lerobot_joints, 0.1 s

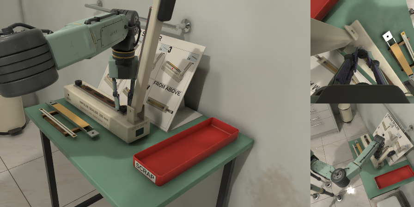R joints 81 107 -90 88 107 -90 159, 677 -322 98, 0 0 -100, -48 88 0, 24. Torso joints 531. Base. Camera 11 -690 477, 83 33 -44, 39 -92 5
{"j1.pos": 80.8, "j2.pos": 106.7, "j3.pos": -90.4, "j4.pos": 88.1, "j5.pos": 106.8, "j6.pos": -90.3, "j7.pos": 158.5, "grip.pos": 20, "t1.pos": 531.4, "forward.pos": 0.0, "left.pos": 0.0, "turn_left.pos": 0.0}

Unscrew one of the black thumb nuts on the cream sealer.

{"j1.pos": 80.8, "j2.pos": 105.1, "j3.pos": -88.6, "j4.pos": 88.1, "j5.pos": 105.1, "j6.pos": -92.0, "j7.pos": 132.5, "grip.pos": 11, "t1.pos": 530.3, "forward.pos": -0.1, "left.pos": -0.1, "turn_left.pos": 0.0}
